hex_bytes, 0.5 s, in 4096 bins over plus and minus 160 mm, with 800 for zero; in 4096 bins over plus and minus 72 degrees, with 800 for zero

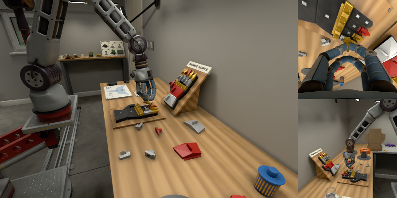R -2 295 639, 20 96 -17, 65 0 76, 0, tips 18 -6 146, 18 9 147, -18 4 146, -18 -5 145. Base. Camera 409, 0 43 91, 100 0 0

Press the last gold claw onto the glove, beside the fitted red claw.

98BAF17E56C97FE385FFF8017F38087F37FE7FE800800800800800800800800800
